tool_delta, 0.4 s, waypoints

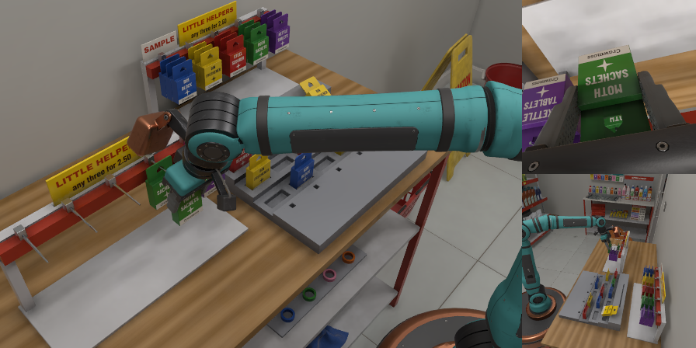R -119 672 670, -29 92 28, -69 0 -72, 57. Camera 854, 1 68 74, 100 -2 0

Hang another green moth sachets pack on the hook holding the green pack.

R464500520500500500498
